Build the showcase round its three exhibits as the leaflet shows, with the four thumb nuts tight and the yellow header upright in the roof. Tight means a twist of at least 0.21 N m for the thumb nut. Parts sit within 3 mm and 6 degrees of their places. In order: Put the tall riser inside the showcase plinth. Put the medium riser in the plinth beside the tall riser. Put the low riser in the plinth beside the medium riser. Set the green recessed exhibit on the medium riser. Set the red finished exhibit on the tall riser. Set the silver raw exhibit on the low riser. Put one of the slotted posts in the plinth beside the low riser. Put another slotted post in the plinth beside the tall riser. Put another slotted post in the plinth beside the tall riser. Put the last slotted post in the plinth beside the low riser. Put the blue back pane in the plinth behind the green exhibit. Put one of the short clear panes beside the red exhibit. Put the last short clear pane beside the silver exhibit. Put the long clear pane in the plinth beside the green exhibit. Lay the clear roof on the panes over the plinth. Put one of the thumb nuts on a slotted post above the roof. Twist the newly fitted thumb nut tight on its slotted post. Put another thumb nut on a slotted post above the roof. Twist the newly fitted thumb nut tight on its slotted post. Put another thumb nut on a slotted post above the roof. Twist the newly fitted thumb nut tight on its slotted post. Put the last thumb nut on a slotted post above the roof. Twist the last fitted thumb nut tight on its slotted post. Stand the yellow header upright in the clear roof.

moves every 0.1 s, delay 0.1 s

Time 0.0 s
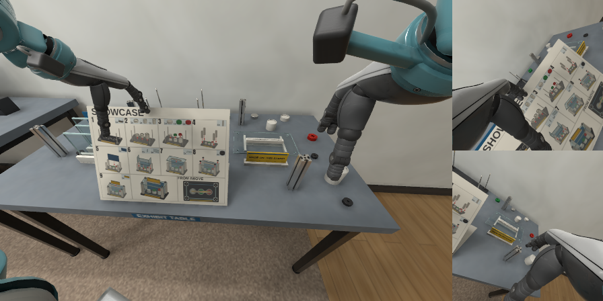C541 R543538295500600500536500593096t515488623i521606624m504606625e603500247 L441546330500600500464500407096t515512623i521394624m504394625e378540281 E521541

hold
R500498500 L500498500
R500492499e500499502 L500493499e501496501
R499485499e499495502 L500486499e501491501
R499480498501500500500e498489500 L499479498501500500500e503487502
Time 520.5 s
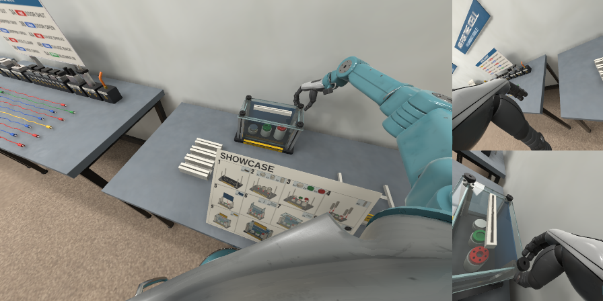C552 R590606399500600500449500586035t515521625i524572625m506572625e604551309 L382544283500600500535500406096t515512623i521394624m504394625e371544210 E480552

hold
Rt500505500i500497500m500496500
R499500499t500506500i500491500m500490500
Ri500494500m500495500
Rt500505500i500496500m500495500
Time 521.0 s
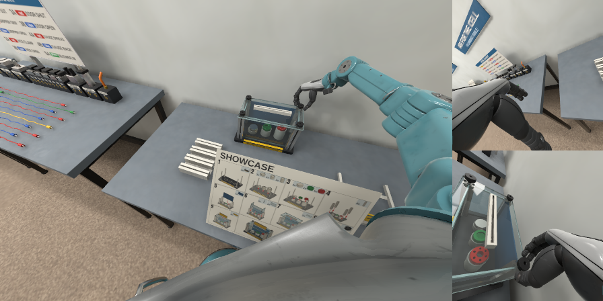C552 R590606399500600500449500586028t515525625i524569625m506568625e604551309 L382544283500600500534500406096t515512623i521394624m504394625e371544210 E480552

R501501500500501500500t500505500i500501500m500500499
R501500500500502500500t500505499i499497500m500496499
R500500499500504500500t501512496i499493498m500493497
R500501500500508500500t501517494i498490497m499490496e506495497
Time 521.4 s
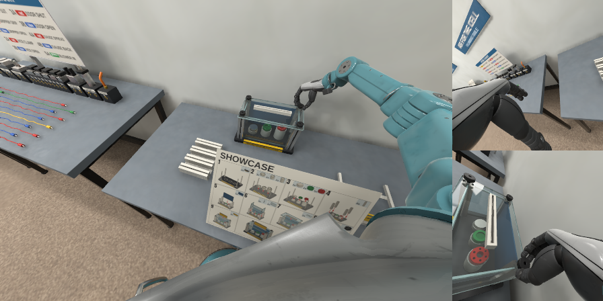C552 R590606399500600500450500587023t515528625i524567625m507567625e604551309 L382544283500600500534500406096t515512623i521394624m504394625e371544210 E480552

R500501500500519500500
R501500500500531500500t502517495i499491498m499490497
R500500499500538500500
R500500500500541500500
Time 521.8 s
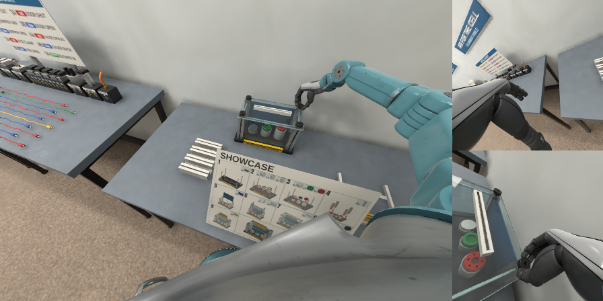C552 R590606399500600500474500597020t515530624i524565625m506565625e608548306 L382544283500600500535500406096t515512623i521394624m504394625e371544210 E480552

R500500500500542500500e494504505
R500500500500545500500
R500500500500549500500
R500500500500551500500
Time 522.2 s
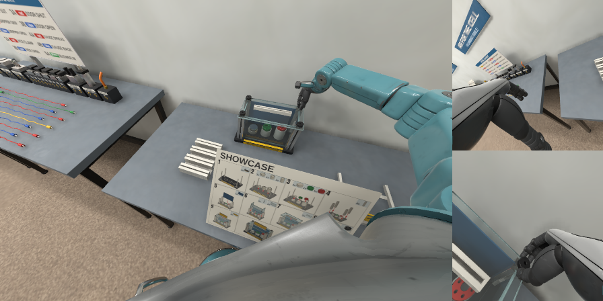C552 R589606399500600500542500591019t515530624i525564625m506565625e604550310 L382544283500600500535500406096t515512623i521394624m504394625e371544210 E480552

R500500500500550500500
R500500500500547500500
R500500501500544499500
R500500500500532499500
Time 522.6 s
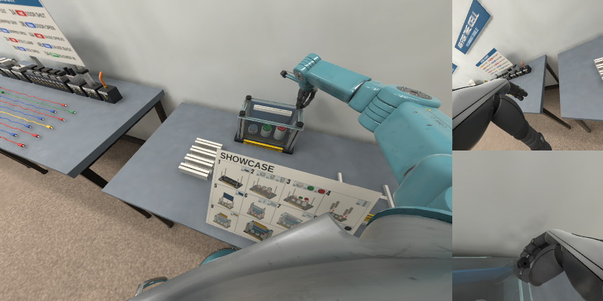C552 R589606400499600500587501549019t515530624i525564625m506564625e591551317 L382544283500600500535500406096t515512623i521394624m504394625e371544210 E480552

R500500499500515499500
R500500499t502516495m500492497
hold
hold
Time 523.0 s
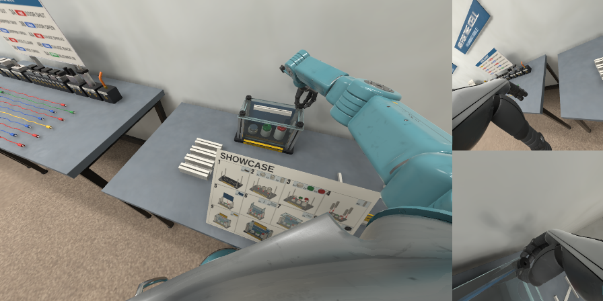C552 R589606400500600500598500522019t515529624i524564625m506564625e579551322 L382544283500600500534500406096t515512623i521394624m504394625e371544210 E480552

R500500499499498500500t501511497i499494498m500495498
R500500500500495501500t500503499i500498499m500498499
R500500500500480501500t500499500i500501500m500501500e531499489
R500500499500464500500t500499500i500501500m500501500
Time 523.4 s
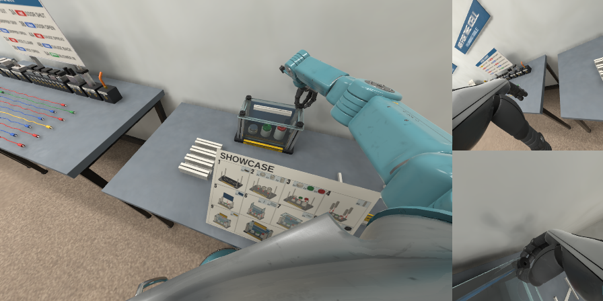C552 R589606400500600500596500527021t515528624i525565625m506565625e584551320 L382544283500600500535500406096t515512623i521394624m504394625e371544210 E480552

R500500499500454500500t500499500i500502500m500502500
R500500499500450500500t500498500i500502500m500502500
R500500499500448501500t500494500i499506500m500506500
R500500500500448501500e531493479
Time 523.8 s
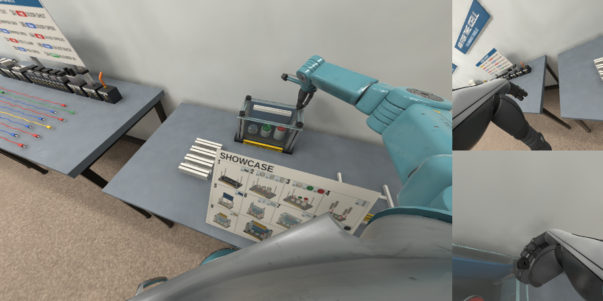C552 R589606400501600500567500574025t515527624i525567625m506567625e599551313 L382544283500600500535500406096t515512623i521394624m504394625e371544210 E480552

R501499500500451501500
R501499500500456501500m501502500
R501499501501459501500
R501500501501461501500
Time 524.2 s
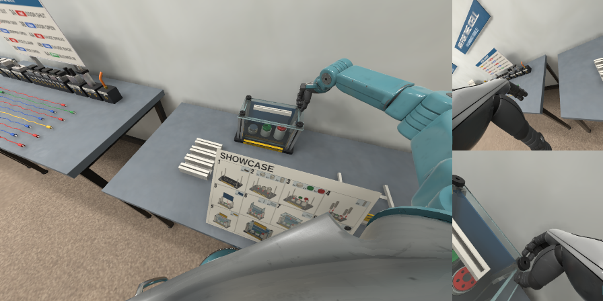C552 R589606399500600499496501600036t515522624i524572625m506572625e609549306 L382544283500600500534500406096t515512623i521394624m504394625e371544210 E480552

R501500501501462500500
R500500501500468500500
R499500500500482500500
hold
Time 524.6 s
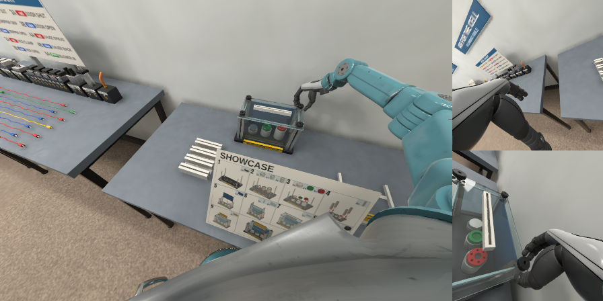C552 R590606399500600500453500588036t515521624i524572625m507573625e605551309 L382544283500600500535500406096t515512623i521394624m504394625e371544210 E480552

hold
hold
Rt500502500i500497500m500498500
Rt500505500i500495500m500492500
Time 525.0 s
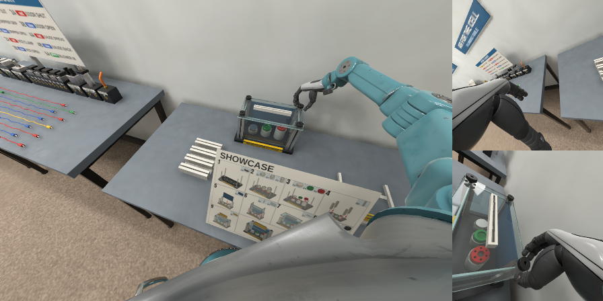C552 R590606399500600500449500586035t515522624i524572625m507572625e604551309 L382544283500600500534500406096t515512623i521394624m504394625e371544210 E480552

R500500500500501500500i500495500m500495500
Rt500505500i500495500m500495500
R500500500500501500500t500504500i500495500m500499500
R500500500500501500500t500504500i500499500
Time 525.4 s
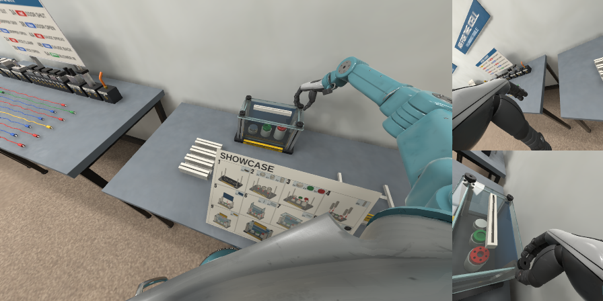C552 R590606399500600500449500586025t515527624i524567626m507567626e604551309 L382544283500600500534500406096t515512623i521394624m504394625e371544210 E480552

R500500500500504500500t500502500i500499500m500499500
R500500500500508500500t500506499i499495499m500495499
R500500500500520500500t501512496i499492497m499492497
R501500500500531500500t502517494i498490497m499490496
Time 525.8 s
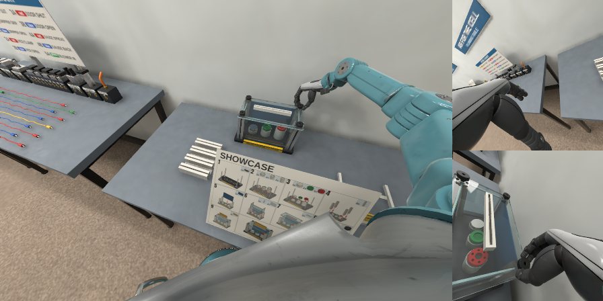C552 R589606400500600500458500591022t515528624i524565626m507566626e605551308 L382544283500600500534500406096t515512623i521394624m504394625e371544210 E480552

R500500499500537500500
R500500499500540500500t502517495i498490498m500491497
R500500500500543500500
R500499500500546500500i498489497
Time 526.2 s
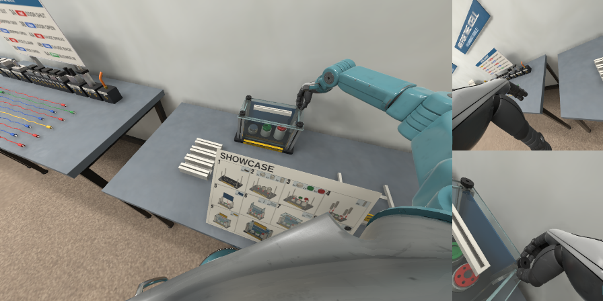C552 R589606399500600499510501599020t515530624i524565626m506565625e609549306 L382544283500600500535500406096t515512623i521394624m504394625e371544210 E480552

R500500500500549500500
R500500500500551500500
R500500500500550500500
R500500500500547499500
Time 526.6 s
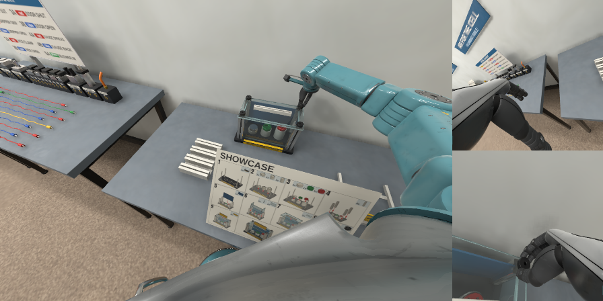C552 R589606400499600500572501569020t514530624i524564626m506565625e600551312 L382544283500600500535500406096t515512623i521394624m504394625e371544210 E480552

R500499500500544499500t503514496i499492498m500493497
R500499500500532500500t503512497i499494498m500494498
R500499499500515500500
Ri498493498
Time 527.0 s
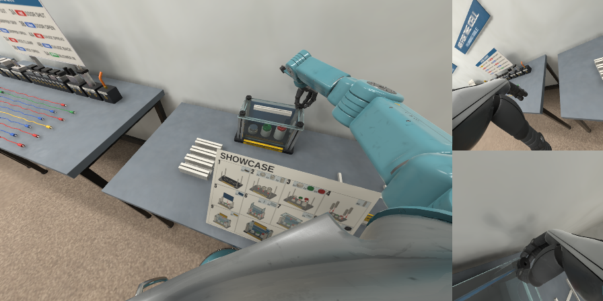C552 R589606400499600500598501522020t515529624i524564625m506565625e579551322 L382544283500600500535500406096t515512623i521394624m504394625e371544210 E480552

Rt502512497
Rt501514496m500493497
Rt501511497i499494498m500495498
R500500500500498500500t500503499i500498499m500498499
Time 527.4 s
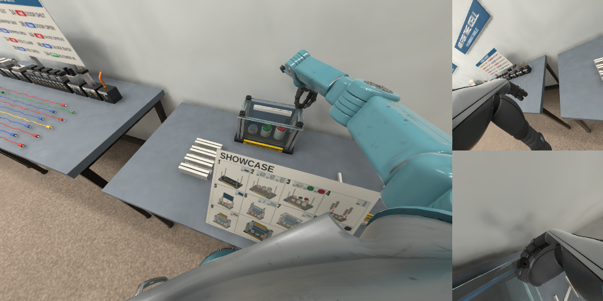C552 R589606400500600500598500522020t515529624i524564626m507565625e578551322 L382544283500600500534500406096t515512623i521394624m504394625e371544210 E480552

R500500500500494500500t500499500i500501500m500501500
R500500500500480500500t500499500i500502500m500501500
R500500500500465500500t500498500i500502500m500502500e548500480
R500500499500455500500t500498500i500502500m500502500
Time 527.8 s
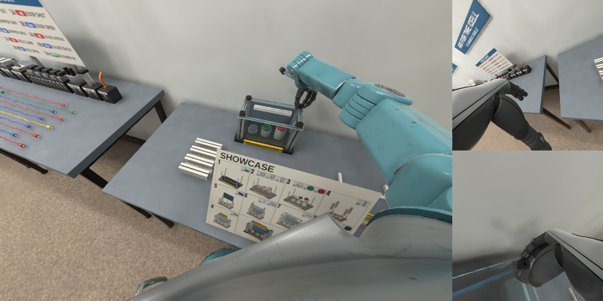C552 R589606400500600500591500540024t516527624i524566625m507566626e584552320 L382544283500600500535500406096t515512623i521394624m504394625e371544210 E480552

R500500498500451500500t500494500i500506500m500506500
R500500499500449501500t500495500
R500500499500448501500
R501500500500451501500
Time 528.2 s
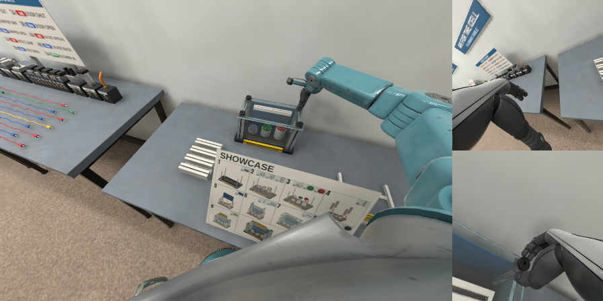C552 R589606399500600500544500590035t515522624i524572625m507572626e603551310 L382544283500600500534500406096t515512623i521394624m504394625e371544210 E480552

R501499501500455501500
R501499501500458501500
R501499501501459501500
R501500501501460500500
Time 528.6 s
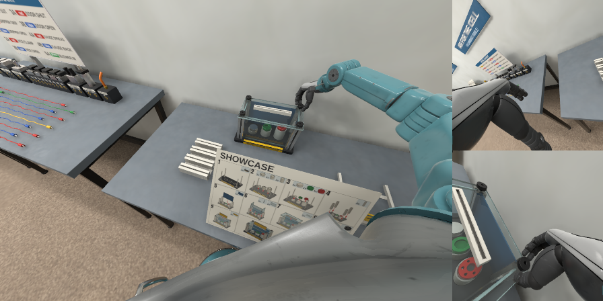C552 R590606399500600499481501598036t515521624i524572625m507572626e609550306 L382544283500600500535500406096t515512623i521394624m504394625e371544210 E480552

R500500501501470500500
R499500500500485500500
hold
R500500500500500500500
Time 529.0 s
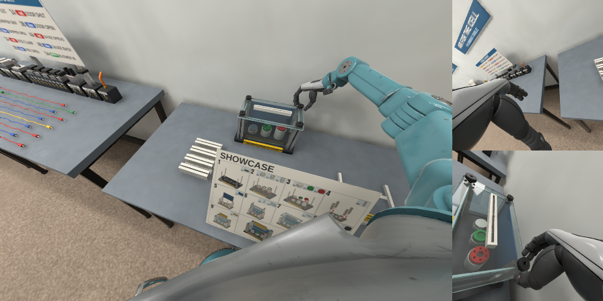C552 R590606399500600500448500586036t515521624i524572625m507572626e604552309 L382544283500600500535500406096t515512623i521394624m504394625e371544210 E480552

hold
Rt500503500i500496500m500496500
R500501500t500509500i500495500m500494500
R500501499t500505500i500495500
R500501499500501500500t500504500i500495500m500494500
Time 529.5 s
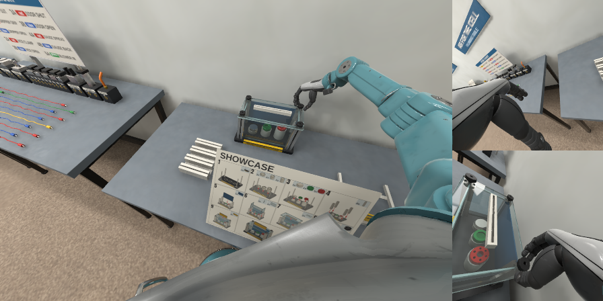C552 R590606399500600500449500586030t516524624i524569625m507569626e604552309 L382544283500600500534500406096t515512623i521394624m504394625e371544210 E480552

Rt500503500i500495500m500495500
R500500500500501500500m500499499
R501500500500502500500t499500500i499499500m500498499
R501500500500504500500t500507498i499496499m500494498
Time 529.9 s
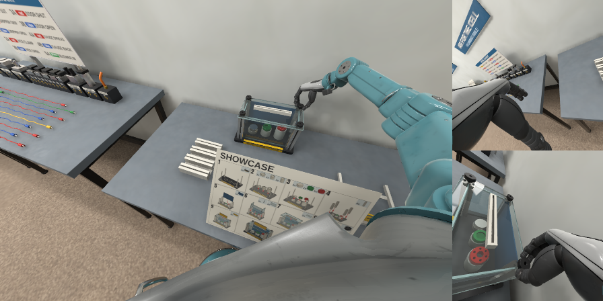C552 R590606399500600500450500586022t516528624i524565626m507566626e604552309 L382544283500600500534500406096t515512623i521394624m504394625e371544210 E480552

R500500500500508500500t501513496i499493498m499491497
R500500499500521500500e513493492
R501500499500532500500t501511497i499494498
R500500499500538500500t501511497i498494498
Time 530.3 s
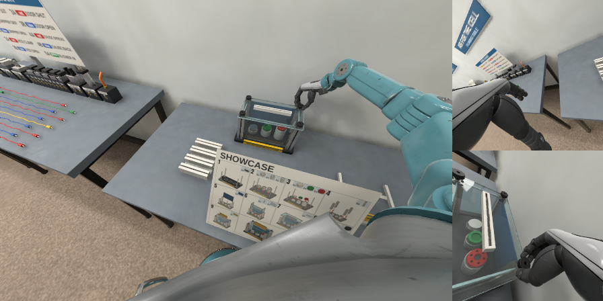C552 R590606399500600500464500593020t515529624i524564626m506565626e607551307 L382544283500600500534500406096t515512623i521394624m504394625e371544210 E480552

R500500500500542500500t501513497i498492498m500491497e499506499
R500500500500545500500t502515495i498491497m500490496
R500500499500547500500
R500500500500549500500i499491497
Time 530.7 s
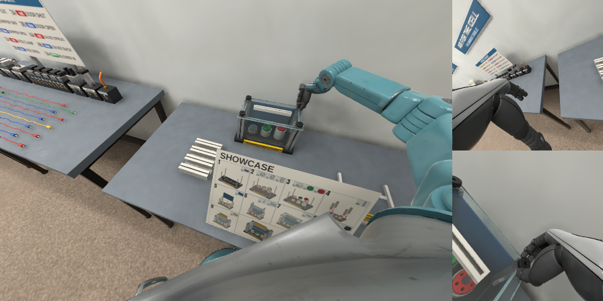C552 R589606399500600500521500598020t515530624i524564625m506565625e607552306 L382544283500600500535500406096t515512623i521394624m504394625e371544210 E480552

R500500500500551500500t501515495
R500499500499550499500
R500499500499547499500
R500499500500543499500t500514496i498493498m500493497
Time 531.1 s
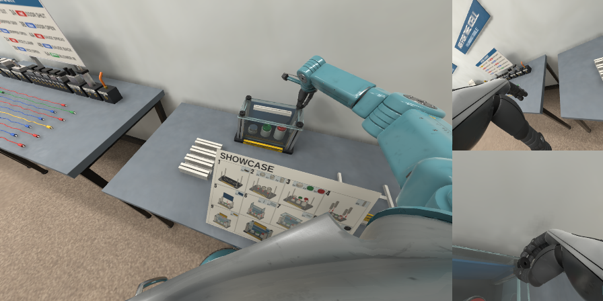C552 R589606400499600500580500560020t516529624i524564625m506564625e594554315 L382544283500600500535500406096t515512623i521394624m504394625e371544210 E480552

R499499499500528499500m500493498
R499499499500512500500t500511497i499495499m500495498
R500499499500502500500t501513497m500493498
Rt501515496i499493498m499492497
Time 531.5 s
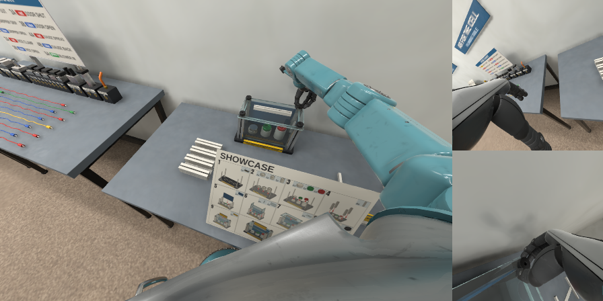C552 R589606400500600500598500522020t515529624i524564625m507564625e578553321 L382544283500600500535500406096t515512623i521394624m504394625e371544210 E480552

Rt501516495i499491497
Rt500510497i499495498m500495498
R500500499500498500500t500501500i500499500m501499500
R500500499500491500500t500499500i500501500m501501500
